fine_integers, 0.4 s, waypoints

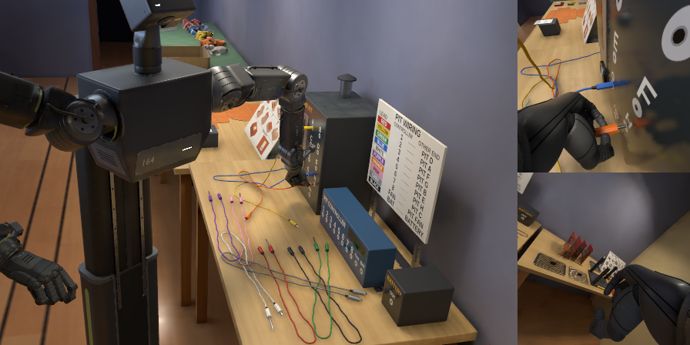R 297 -401 345, 31 14 -94, 85 40 34, 13, tips 14 22 91, 14 58 91, 6 37 62, -9 34 56, -18 33 50. L 9 732 97, 48 35 -81, 85 -40 34, 2, tips 12 -27 90, 16 -45 92, 5 -38 53, -9 -36 47, -19 -35 43. Base. Camera 1070 -787 994, -59 69 -42, 74 67 5
29723,-40136,34538,15668,24630,4352,1320,1405,2154,9068,1439,5770,9149,563,3697,6196,-853,3400,5557,-1823,3294,4970,868,73164,9737,-24324,-17255,-9791,223,1204,-2668,9035,1574,-4515,9247,519,-3785,5290,-888,-3609,4657,-1860,-3516,4259,0,0,0

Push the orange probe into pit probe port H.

29839,-40082,34533,15671,24635,4331,1328,1412,2196,9070,1414,5716,9142,564,3684,6155,-854,3401,5569,-1792,3302,4898,1288,73958,9853,-23892,-16248,-8625,0,1684,-4384,8127,1998,-2705,7925,518,-3785,5300,-911,-3632,4723,-1824,-3515,4258,-7,3,-1
